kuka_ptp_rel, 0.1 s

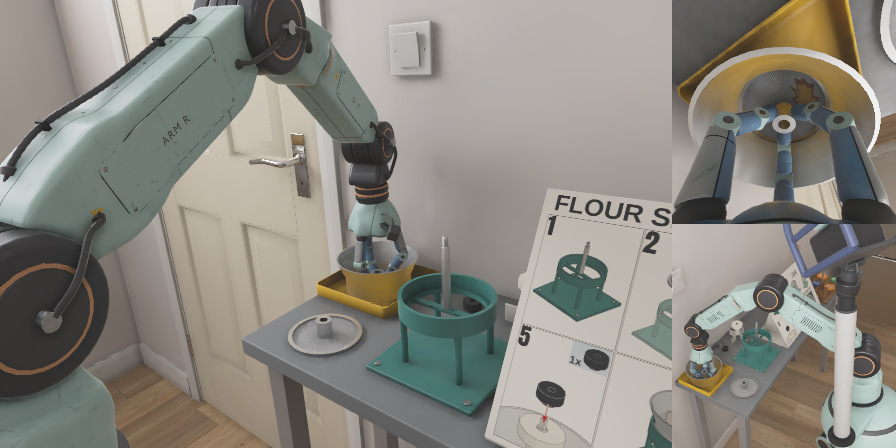R joints -26 48 75 -5 50 -105, 531 268 29, 0 0 -100, -69 72 0, 19, tips 0 -17 146, 16 9 146, -15 9 146. Torso joints 268. Base. Camera 3 -443 457, 50 80 -34, 83 -56 -9

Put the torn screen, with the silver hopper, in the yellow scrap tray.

PTP_REL {A1 -0.01, A2 -0.03, A3 -0.03, A4 0.00, A5 0.06, A6 0.01}
GRIP(18.2)
SET_thumb({thumb_x 0.0, thumb_y -5.1, thumb_z 1.5})
SET_index({index_x 5.6, index_y 3.1, index_z 2.1})
SET_middle({middle_x -5.6, middle_y 3.5, middle_z 2.1})
